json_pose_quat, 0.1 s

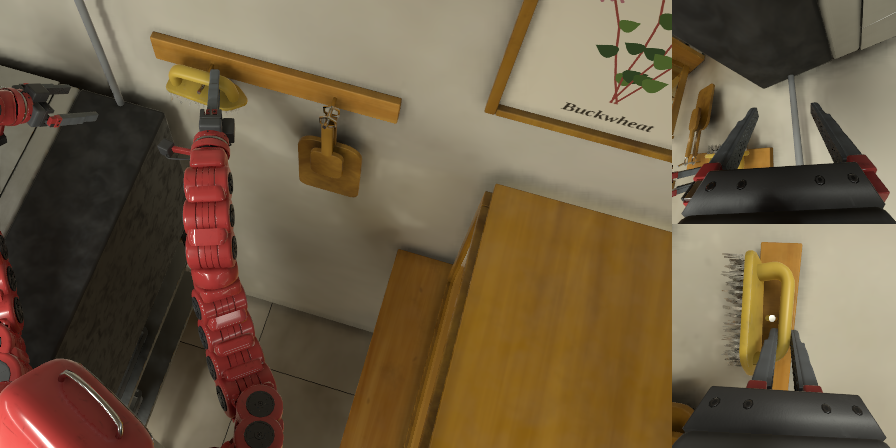R 836 100 1522, 94 31 -11, 12 0 99, 17. L 760 375 1426, 63 -33 -70, 47 88 0, 77. Camera 65 -344 2834, 39 10 -92, 29 -96 2
{"right": {"position": [0.836, 0.100, 1.522], "rotation": [0.380, 0.449, 0.595, 0.547], "gripper": 0.017}, "left": {"position": [0.760, 0.375, 1.426], "rotation": [0.373, 0.224, 0.895, -0.094], "gripper": 0.077}}

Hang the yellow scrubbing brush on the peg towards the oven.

{"right": {"position": [0.841, 0.099, 1.513], "rotation": [0.379, 0.449, 0.595, 0.549], "gripper": 0.000}, "left": {"rotation": [0.372, 0.225, 0.896, -0.094]}}
